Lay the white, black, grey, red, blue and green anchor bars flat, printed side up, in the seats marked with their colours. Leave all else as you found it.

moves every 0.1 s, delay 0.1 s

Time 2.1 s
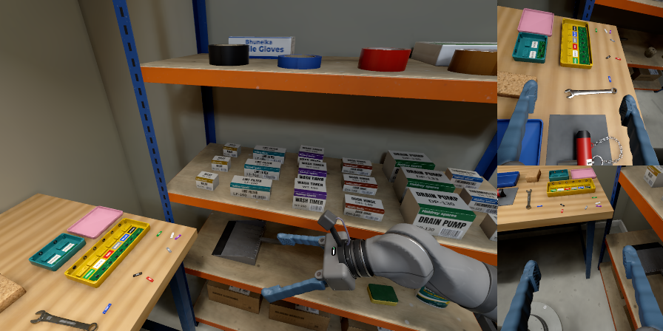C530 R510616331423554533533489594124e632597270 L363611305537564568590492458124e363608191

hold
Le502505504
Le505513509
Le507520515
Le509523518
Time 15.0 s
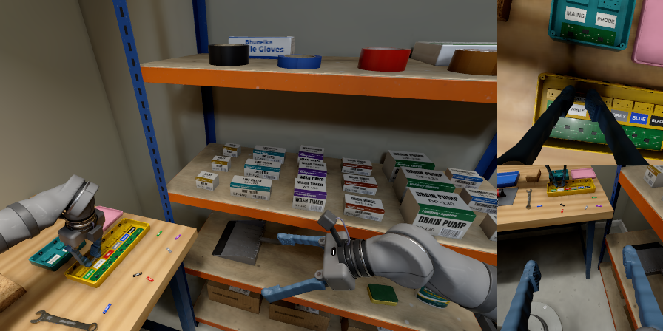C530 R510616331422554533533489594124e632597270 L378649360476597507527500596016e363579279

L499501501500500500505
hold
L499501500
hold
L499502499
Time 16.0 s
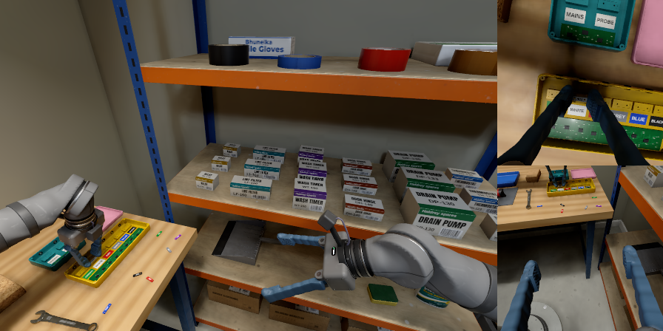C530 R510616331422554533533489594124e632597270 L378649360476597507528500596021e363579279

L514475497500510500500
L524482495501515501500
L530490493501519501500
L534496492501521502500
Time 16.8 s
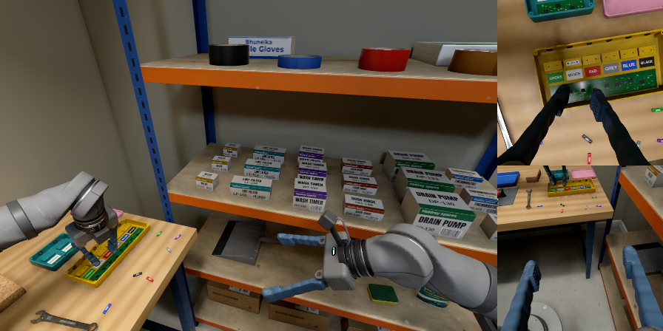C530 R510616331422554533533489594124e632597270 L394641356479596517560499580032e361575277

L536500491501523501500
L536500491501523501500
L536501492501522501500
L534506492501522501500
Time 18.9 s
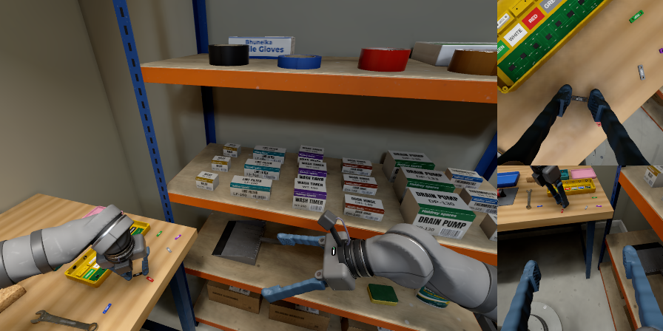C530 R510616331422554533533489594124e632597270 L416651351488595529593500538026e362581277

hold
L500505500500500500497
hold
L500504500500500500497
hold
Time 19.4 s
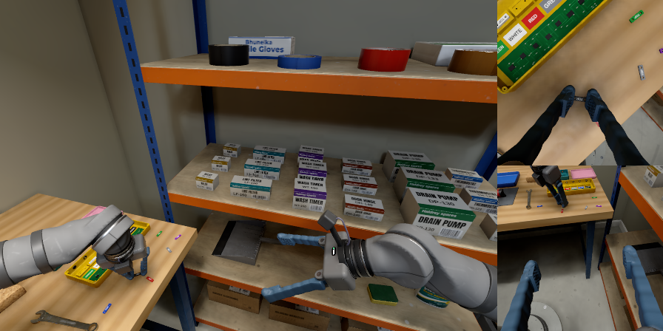C530 R510616331422554533533489594124e632597270 L416652351488595529593500538017e362581277

hold
L500498500
L499492500
L497480504500496500500
L493470509499491499500
L487470519499485499500
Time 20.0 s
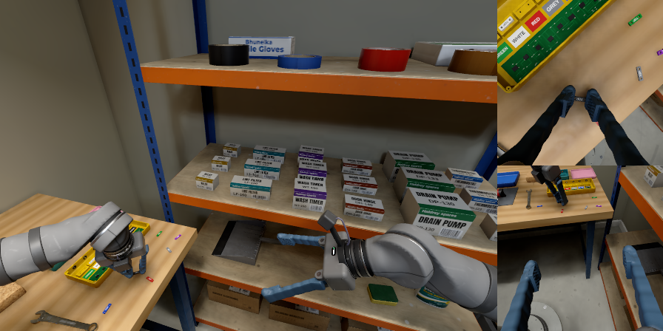C530 R510616331422554533533489594124e632597270 L415648352488595528592500539016e362580277

L482477527498480498500
L477486535498478498500
L475493538498477498500
L474497540499477499500
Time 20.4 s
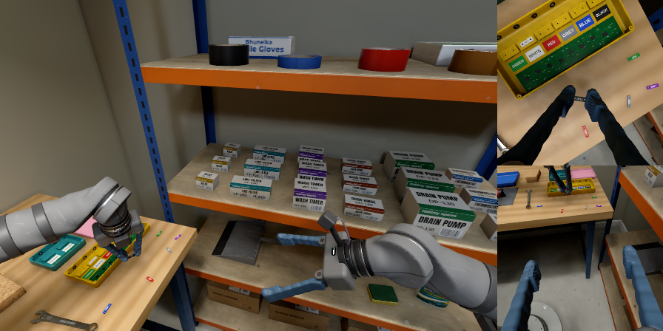C530 R510616331423554533533489594124e632597270 L410641360485596523582499558016e365576281

L474499540499477499500
L474500540499477499500
L474500540499477499500e526493526
L474500540499477499500e529489528
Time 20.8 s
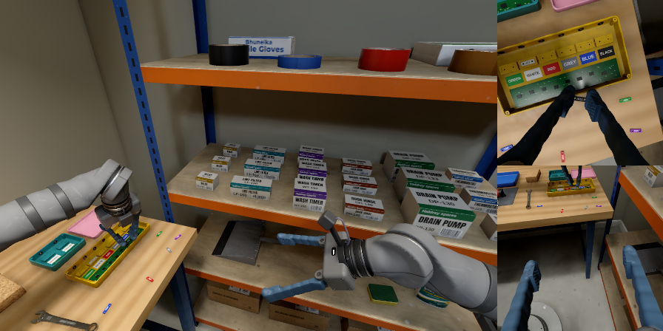C530 R510616331423554533533489594124e632597270 L401641373481597517564499577016e372576289

L473499541500476499500
L473499541500477499500
L474501539500478499500
L480507532500482499500
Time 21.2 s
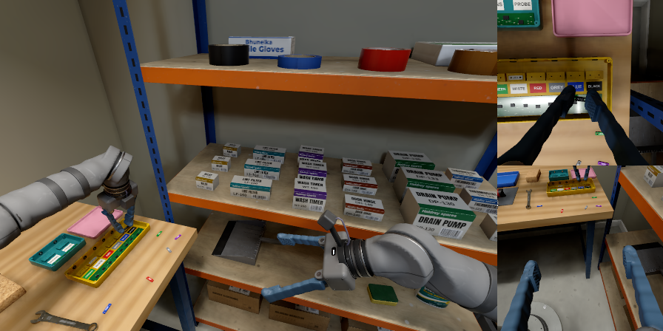C530 R510616331423554533533489594124e632597270 L393641386479597510542500591016e383573298

L485513523500487500500
L491512513500492501500
L495508506
hold
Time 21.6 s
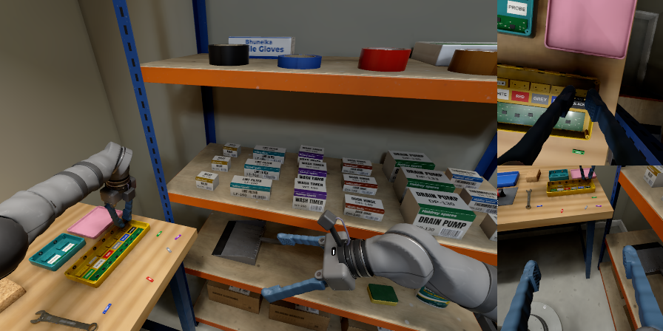C530 R510616331423554533533489594124e632597270 L388644394479598506528500596016e397573307

hold
hold
hold
L500507501
L500513501
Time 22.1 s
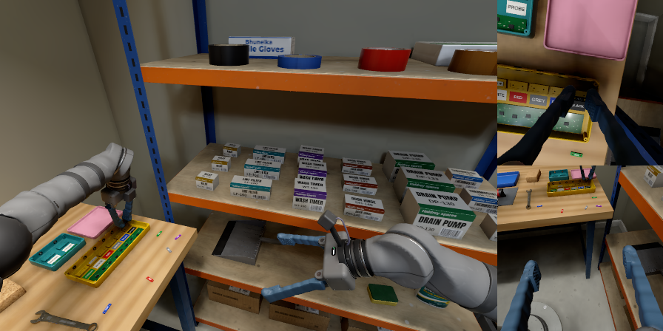C530 R510616331422554533533489594124e632597270 L388644394478597506528500596016e397573307

L501515501
L501511501
L501507501
hold
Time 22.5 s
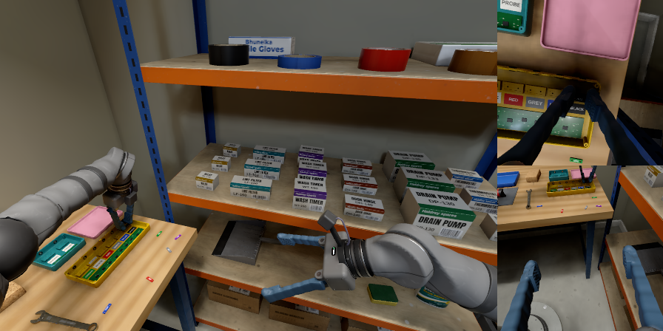C530 R510616331423554533533489594124e632597270 L388649394478597506528500596016e399576307

L500502500
L499501499
L498501499
hold
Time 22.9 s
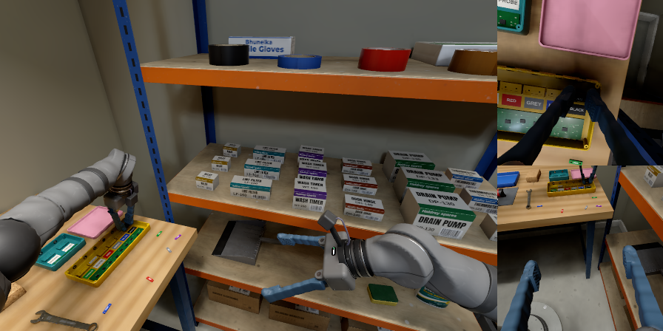C530 R510616331422554533533489594124e632597270 L388649394478597506528500596016e399576307

hold
L499500500500500500505
hold
hold
hold
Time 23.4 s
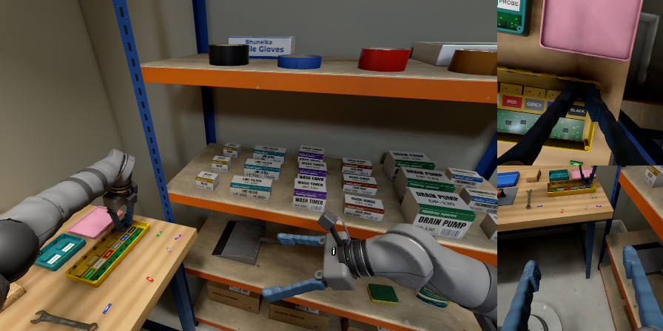C530 R510616331422554533533489594124e632597270 L388649394478597506528500596016e399576307

hold
hold
L500492501
L501484500500501500511
L504477499500506500500
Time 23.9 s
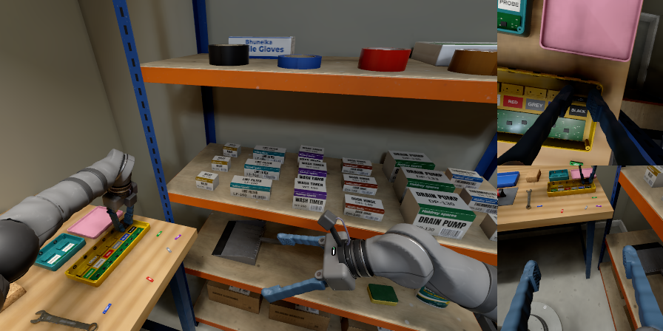C530 R510616331422554533533489594124e632597270 L388649394478597506528500596021e399576307

L508478497501511500500
L512483494501516500500
L515489492501520500500
L518495491501523500500
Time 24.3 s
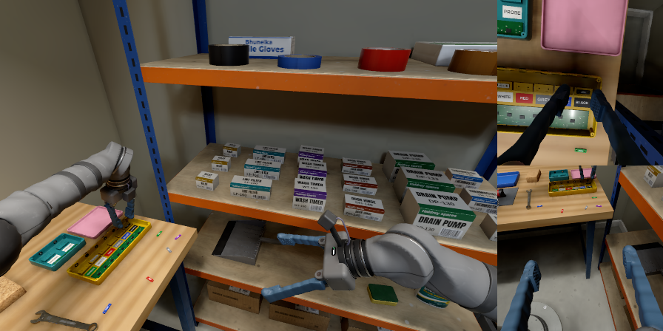C530 R510616331422554533533489594124e632597270 L390642393479597509537499593032e393573305

L519498491501524500500
L520500491501524500500
L520500491501524500500
L520500491501525500500
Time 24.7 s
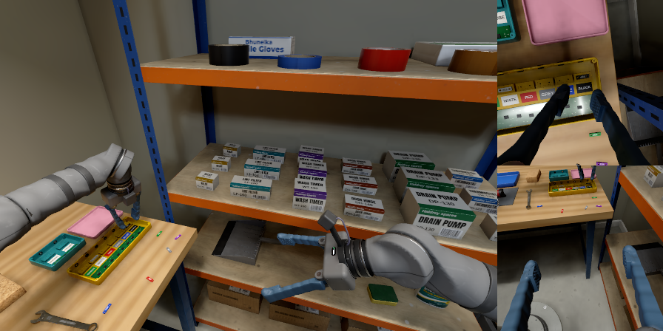C530 R510616331422554533533489594124e632597270 L396641390482597516562498578032e384573299

L519500491501525500500
L519500491501525500500
L520500491501524500500
L520500491501524500500
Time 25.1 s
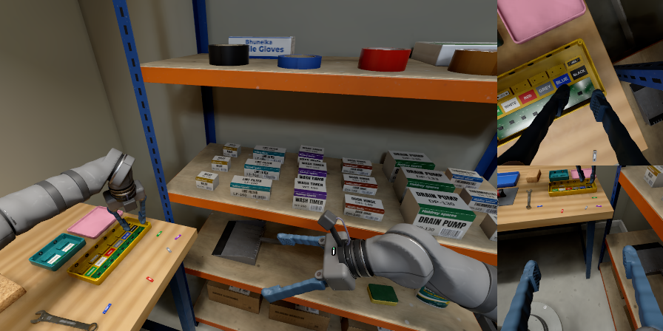C530 R510616331422554533533489594124e632597270 L402641388486597521579498561032e380573297

L520500490501524500500
L520500490501524500500
L520500490501524500500
L520500491501524500500
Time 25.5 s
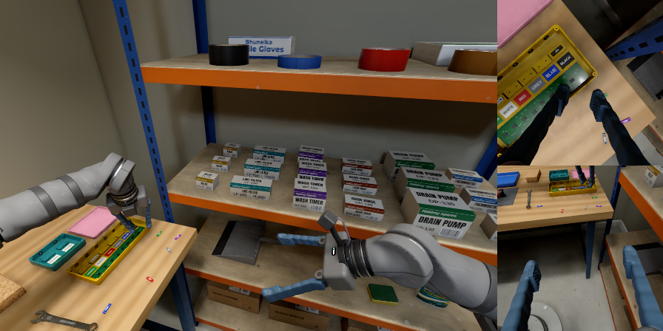C530 R510616331422554533533489594124e632597270 L408641385492596526593498538032e376573294

L520500491501524500500
L519500491501524500500
L520500490501525500500
L520500490501525500500
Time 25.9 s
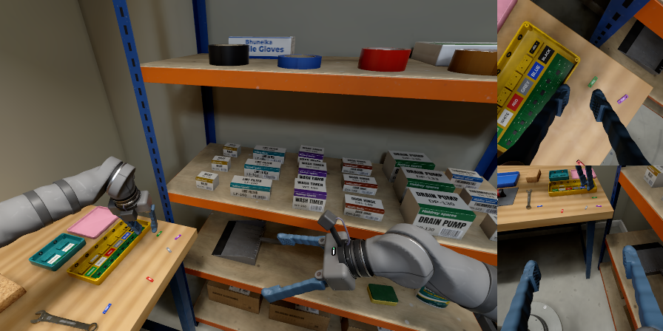C530 R510616331422554533533489594124e632597270 L415641381500596528600498508032e373574291

L520500490501525500500
L520500491501524500500
L520500490501524500500
L520500490501524500500
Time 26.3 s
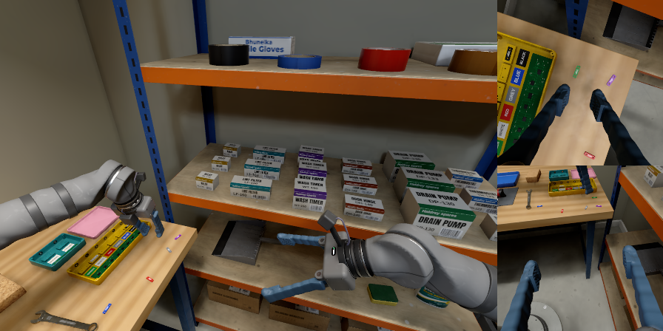C530 R510616331422554533533489594124e632597270 L421641379507596529599498484032e372574290

L520501490501524500500
L519503491501524500500
L519506491501524500500
L517509491502524500500
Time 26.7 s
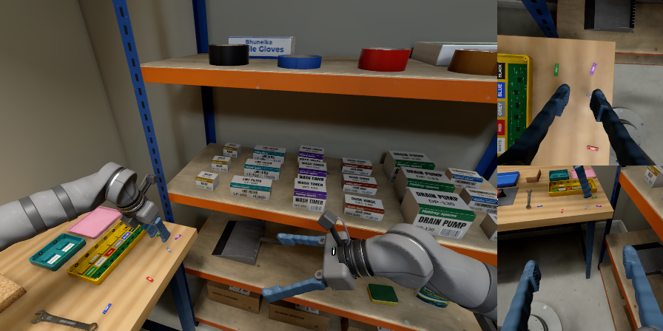C530 R510616331422554533533489594124e632597270 L427641376514595527591499458032e372574289

L515513492502524500500
L512516494501521500500
L508518496501516500500
L505514498500510500500
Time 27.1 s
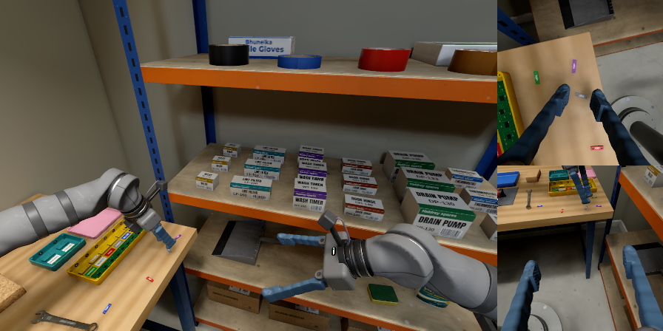C530 R510616331422554533533489594124e632597270 L432645373520595524577500436032e372576289

hold
L501503500
hold
hold
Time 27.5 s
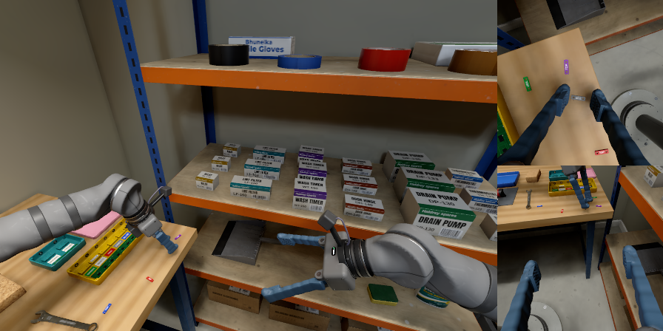C530 R510616331422554533533489594124e632597270 L434648372522595522571500429032e373577289

hold
L499504500500500500494
L499509500
L499512500
L499511500
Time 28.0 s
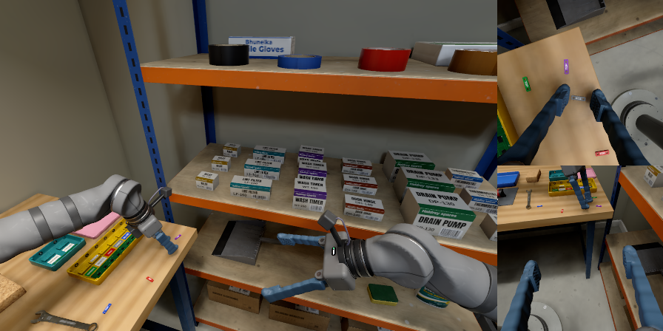C530 R510616331422554533533489594124e632597270 L433649372523595522571500429032e373578289

L500508500
L500505500
L500505500
L500505500500500500490
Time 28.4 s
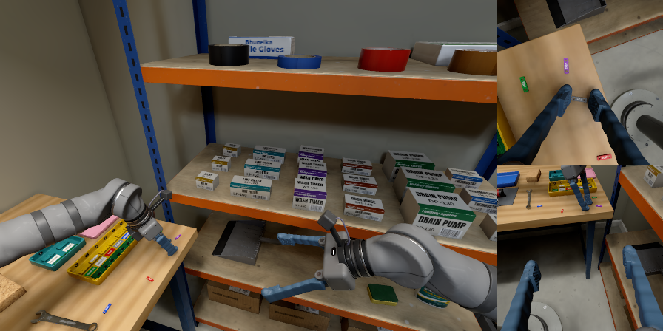C530 R510616331422554533533489594124e632597270 L433651372523595522571500429026e373579289

hold
L499504500500500500496
hold
hold
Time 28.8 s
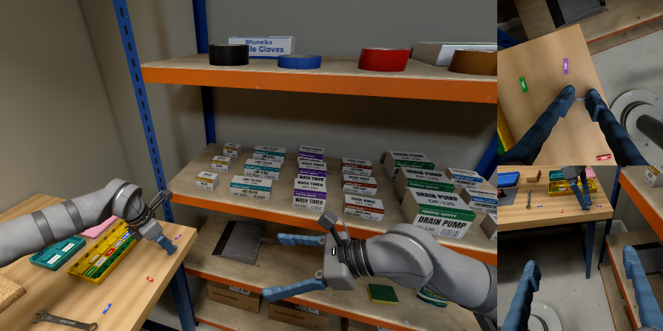C530 R510616331422554533533489594124e632597270 L433652372523595522571499429017e373579289

hold
L499498500
L499492500500499501500
L497484500500494501500
L495477501500488500500
L491477502500482500500
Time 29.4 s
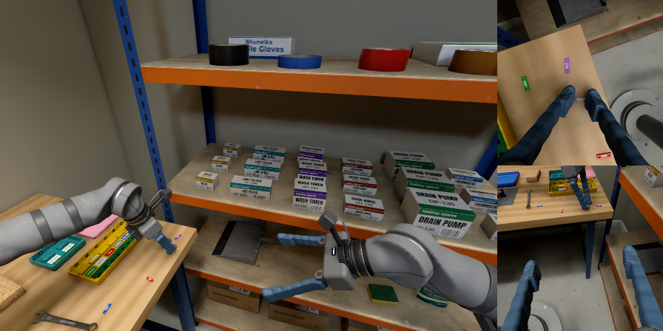C530 R510616331422554533533489594124e632597270 L433649372522595523573500432017e372577289

L488480503499478499500
L484484503499476499500
L481488503498475500500
L479492503498474500500
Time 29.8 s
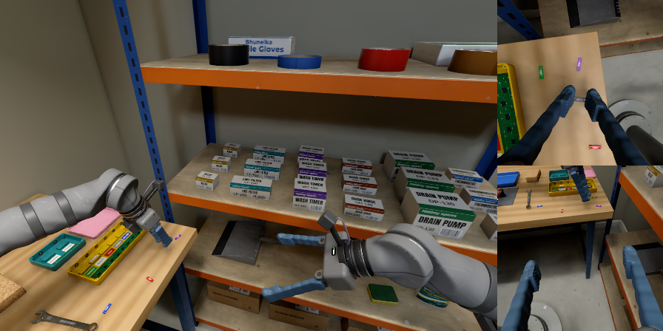C530 R510616331422554533533489594124e632597270 L430643373517595526585499448016e371575288

L479495503499474500500
L477497504499474500500
L477499504499474500500
L477499504499474500500
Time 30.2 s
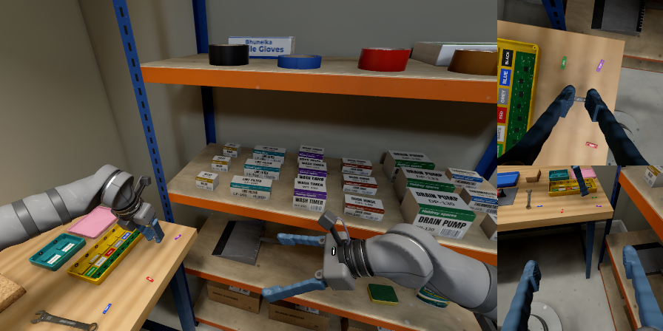C530 R510616331422554533533489594124e632597270 L423641374509595529597498474016e370574287

L477500503499474500500
L477500503499474500500
L476500503499474500500
L476500503499474500500
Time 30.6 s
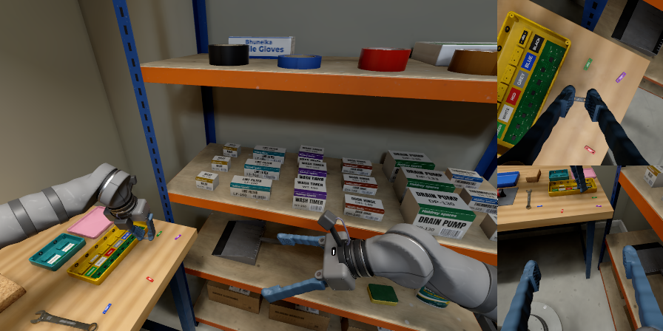C530 R510616331422554533533489594124e632597270 L415641375500596529600498507016e369574287

L477500503499475500500
L477500503499475500500
L477500503499474500500
L477500503499474500500
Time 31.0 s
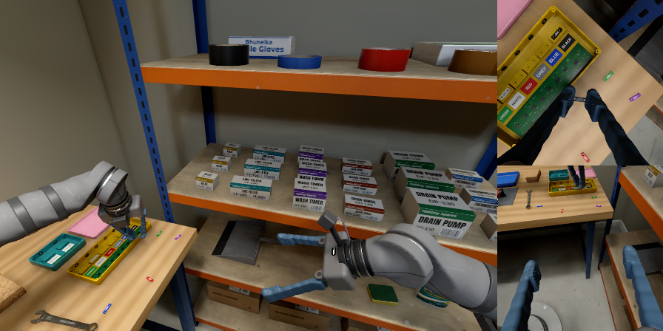C530 R510616331422554533533489594124e632597270 L407641376493596526594498535016e370574288

L477500503499474500500
L477500503499474500500
L477500503498474500500
L477500502498474500500
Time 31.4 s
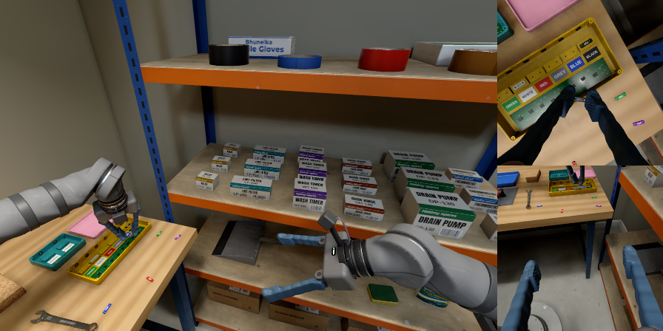C530 R510616331423554533533489594124e632597270 L400641377487596523582498557016e371573289

L477500503499475500500
L478500502499475500500
L478500502499474500500
L478501502499474500500
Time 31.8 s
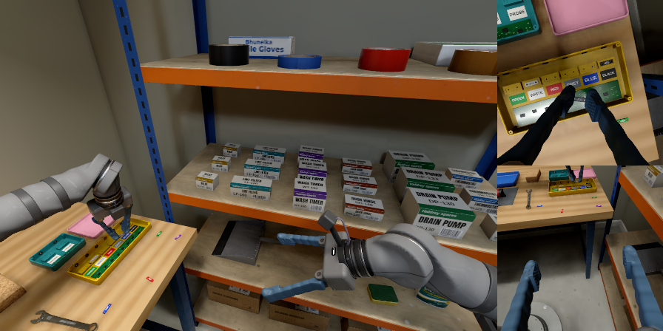C530 R510616331423554533533489594124e632597270 L392641378481597516560499580016e374573291

L478503502499475500500
L481508502499478500500
L484512502499482500500
L489511501
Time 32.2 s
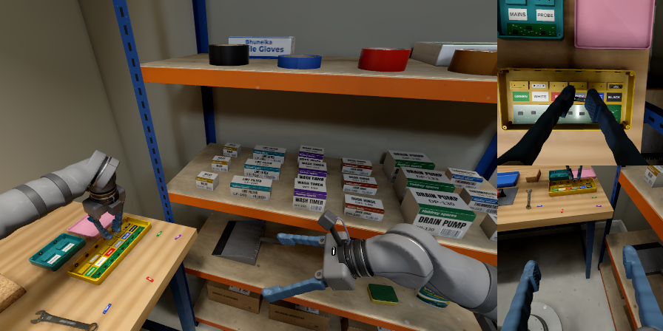C530 R510616331423554533533489594124e632597270 L386642379478597509536500593016e377574294

hold
hold
hold
hold
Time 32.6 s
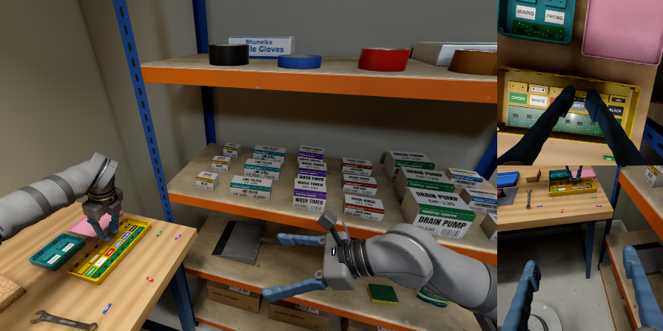C530 R510616331422554533533489594124e632597270 L384644379477597507529500596016e378574294

L499507500500499500500
L499513501
L500515501
L500512501501499500500
hold
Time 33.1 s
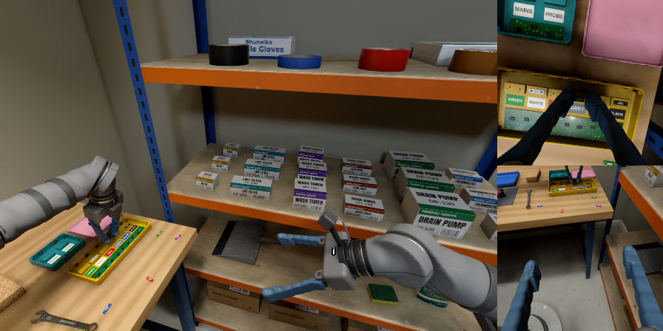C530 R510616331422554533533489594124e632597270 L383647379477597506529501596016e378576295

L500504500
L500502500
L499501500
hold
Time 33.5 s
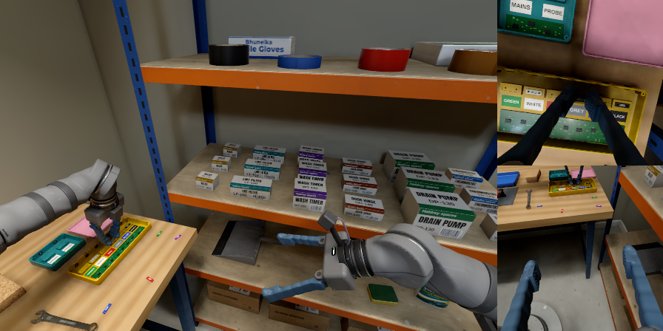C530 R510616331422554533533489594124e632597270 L383649379477597507528500596016e378577294

hold
L499500500
L499501500499500500505
hold
hold
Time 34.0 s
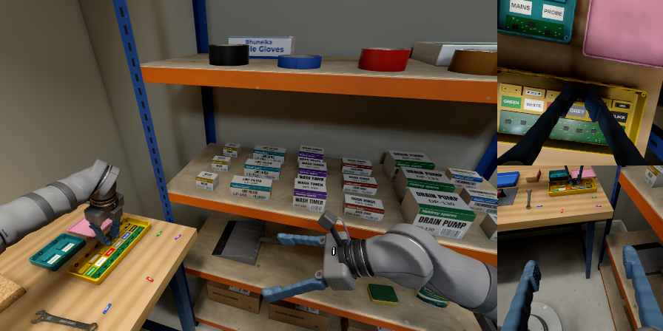C530 R510616331422554533533489594124e632597270 L383649379477597506528500596016e378577295

L499500500500500500500
hold
hold
hold
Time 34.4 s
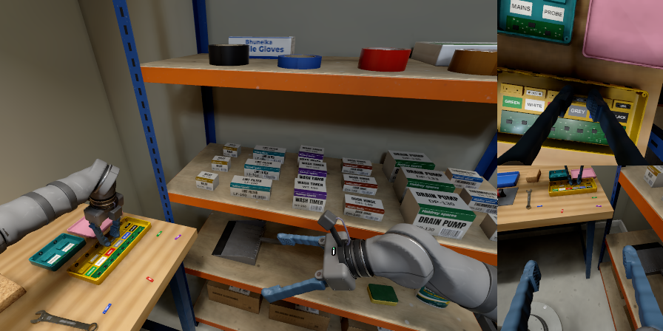C530 R510616331422554533533489594124e632597270 L383649379477597506528500596022e378577295

hold
L500492500
L501484500500501500511
L504477497501505500500
L509477493500510500500
L514483490501516500500
